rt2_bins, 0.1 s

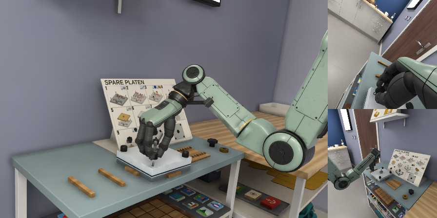R 509 170 87, 2 4 -100, 17 98 4, 13, tips 19 39 148, 31 72 150, 8 72 149, -13 51 67. Base. Camera -92 691 377, 73 -66 -19, -65 -75 9

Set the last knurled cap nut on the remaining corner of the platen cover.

0 128 128 126 128 128 128 255 128 128 128 128 128 128 128 128 128 128 128 128 128 128 128
